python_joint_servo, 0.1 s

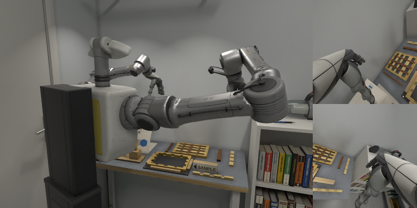R joints 39 99 -10 113 -88 79 -147, 496 -387 391, 0 0 -100, 100 0 0, 73, tips 9 -10 133, 17 111 135, 6 48 88, -12 43 80. L joints 84 64 -54 132 72 -96 84, 573 150 380, 0 0 -100, -100 0 0, 104, tips 9 10 133, 25 -112 135, 6 -113 135, -11 -113 131. Torso joints 694. Base. Camera -499 -770 602, 74 64 -20, 65 -76 -1
right.servo_j([0.673, 1.730, -0.167, 1.973, -1.544, 1.383, -2.565])
right.gripper.move(0.073)
right.move_thumb(0.009, -0.010, 0.133)
right.move_index(0.017, 0.111, 0.135)
right.move_middle(0.006, 0.048, 0.088)
right.move_ring(-0.012, 0.043, 0.080)
left.servo_j([1.466, 1.111, -0.943, 2.310, 1.263, -1.682, 1.468])
left.gripper.move(0.104)
left.move_thumb(0.009, 0.010, 0.133)
left.move_index(0.025, -0.112, 0.135)
left.move_middle(0.006, -0.113, 0.135)
left.move_ring(-0.011, -0.113, 0.131)
torso.move(0.694)
base.move(0.000, 0.000, 0.000)

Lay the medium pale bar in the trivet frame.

right.move_index(0.017, 0.112, 0.135)
right.move_middle(0.006, 0.047, 0.082)
right.move_ring(-0.011, 0.042, 0.073)
